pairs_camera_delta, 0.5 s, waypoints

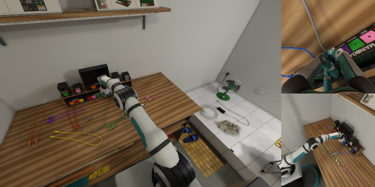R -331 12 1073, -15 48 86, -39 -83 40, 28, tips 0 28 100, 9 -1 147, 14 12 152, -13 13 150, -8 0 146. Base. Camera 783, 0 -73 -68

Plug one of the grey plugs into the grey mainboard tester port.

position x=+1 y=+3 z=-2 rotation rx=+0.2 ry=+0.0 rz=+0.1 grip=-13 thumb thumb_x=+0 thumb_y=+0 thumb_z=+0 index index_x=-2 index_y=-8 index_z=+0 middle middle_x=-13 middle_y=+0 middle_z=-3 ring ring_x=+11 ring_y=-2 ring_z=-3 little little_x=+2 little_y=-8 little_z=+2 | base forward=+0 left=+0 turn_left=+0.0
